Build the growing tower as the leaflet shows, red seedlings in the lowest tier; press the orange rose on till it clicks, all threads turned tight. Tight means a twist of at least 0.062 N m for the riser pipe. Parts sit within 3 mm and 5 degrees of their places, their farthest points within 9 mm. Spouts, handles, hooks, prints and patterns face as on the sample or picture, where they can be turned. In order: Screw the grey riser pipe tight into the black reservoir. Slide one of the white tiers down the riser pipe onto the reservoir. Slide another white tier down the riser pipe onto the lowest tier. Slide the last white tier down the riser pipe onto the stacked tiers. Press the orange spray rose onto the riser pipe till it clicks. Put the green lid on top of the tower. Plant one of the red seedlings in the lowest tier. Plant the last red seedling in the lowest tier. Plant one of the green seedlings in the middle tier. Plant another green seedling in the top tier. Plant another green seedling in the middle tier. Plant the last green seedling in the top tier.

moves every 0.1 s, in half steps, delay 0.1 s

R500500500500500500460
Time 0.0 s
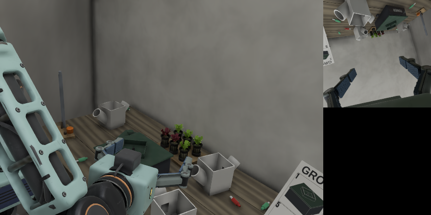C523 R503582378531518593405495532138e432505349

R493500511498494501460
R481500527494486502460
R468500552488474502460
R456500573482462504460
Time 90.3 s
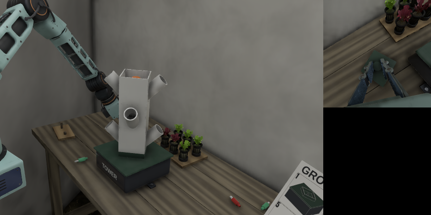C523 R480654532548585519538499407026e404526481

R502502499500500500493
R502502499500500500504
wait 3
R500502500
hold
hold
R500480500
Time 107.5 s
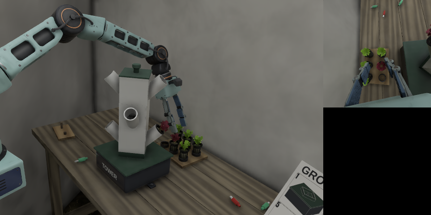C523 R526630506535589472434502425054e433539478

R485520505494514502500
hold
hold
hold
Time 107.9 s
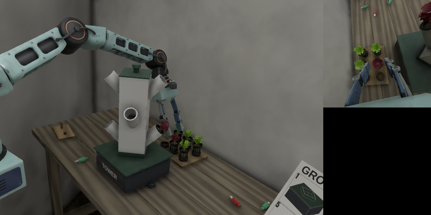C523 R524633507533589467430500429054e434544479

hold
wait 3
R502500499
hold
hold
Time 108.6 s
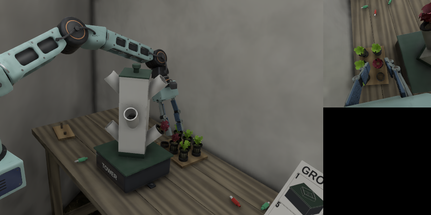C523 R524633506533589468430500429054e434544479

hold
R501518497
R505536496
R505542496501502502500
R505538496
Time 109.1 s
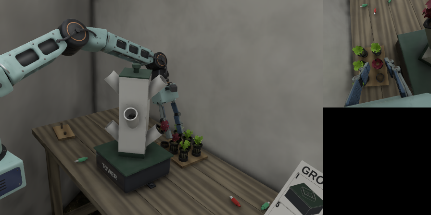C523 R525638506532589468430500429054e435548479

R505532494502500499500
R503526495
R502514499
hold
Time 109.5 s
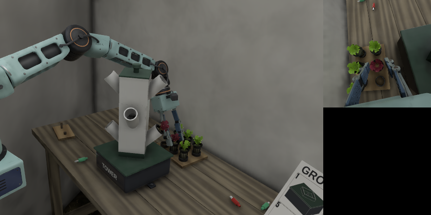C523 R525644505532589468429500429054e436550479

R500500500
R500500500500500500484
hold
R500500500
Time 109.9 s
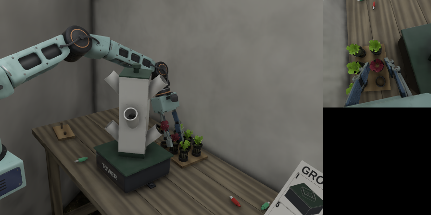C523 R526645505532589468429500429046e436550479

hold
hold
hold
hold
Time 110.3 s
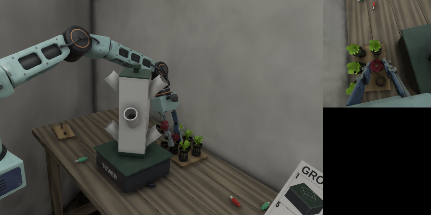C523 R526645505532589468429500429039e436550479

hold
R500478500
R498456501
R493440504499500498500
R483440512501502496500
